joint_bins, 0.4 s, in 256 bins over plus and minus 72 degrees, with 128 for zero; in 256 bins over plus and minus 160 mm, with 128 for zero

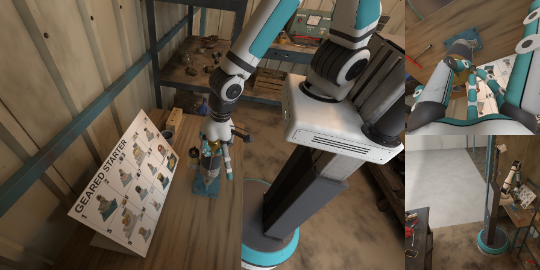R joints -39 21 131 0 28 20, 365 245 1024, 1 0 -100, 95 33 1, 19, tips 0 -17 146, 112 -36 129, 10 14 146, -11 14 146, -112 -36 129. Torso joints 832. Camera 325 665 1498, 14 -70 -70, -96 -27 8

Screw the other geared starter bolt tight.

128 128 128 129 128 45 32 128 128 128 128 128 128 129 128 128 128 128 128 128 128 128 128
